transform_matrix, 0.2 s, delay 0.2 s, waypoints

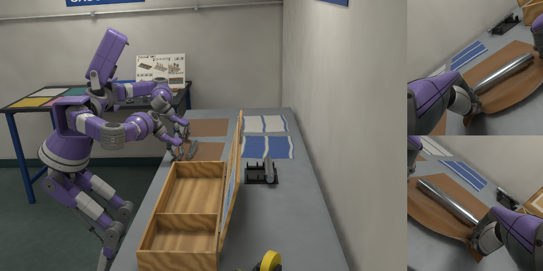R 483 -111 888, -1 0 -100, 100 0 -1, 0, tips 16 44 121, 20 56 125, 4 53 123, -13 52 122. L 487 88 904, 3 -1 -100, -100 0 -3, 0, tips 13 -41 125, 21 -49 125, 5 -50 126, -12 -47 122. Base. Camera 832 -1695 1628, -12 92 -37, 99 11 -6
right matrix: 0.001 1.000 -0.006 0.483 1.000 -0.001 0.001 -0.111 0.001 -0.006 -1.000 0.888; gripper: 0.000; thumb: 0.016 0.044 0.121; index: 0.020 0.056 0.125; middle: 0.004 0.053 0.123; ring: -0.013 0.052 0.122
left matrix: -0.003 -1.000 0.027 0.487 -1.000 0.003 -0.007 0.088 0.007 -0.027 -1.000 0.904; gripper: 0.000; thumb: 0.013 -0.041 0.125; index: 0.021 -0.049 0.125; middle: 0.005 -0.050 0.126; ring: -0.012 -0.047 0.122
base: 0.000 0.000 0.000

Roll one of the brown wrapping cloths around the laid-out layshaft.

right matrix: 0.000 1.000 0.007 0.484 1.000 0.000 0.003 -0.111 0.003 0.007 -1.000 0.903; thumb: 0.019 0.066 0.110; index: 0.020 0.039 0.118; middle: 0.005 0.046 0.121; ring: -0.013 0.051 0.122
left matrix: -0.004 -1.000 0.027 0.486 -1.000 0.004 0.002 0.088 -0.002 -0.027 -1.000 0.903; thumb: 0.019 -0.075 0.108; index: 0.019 -0.029 0.116; middle: 0.005 -0.040 0.120
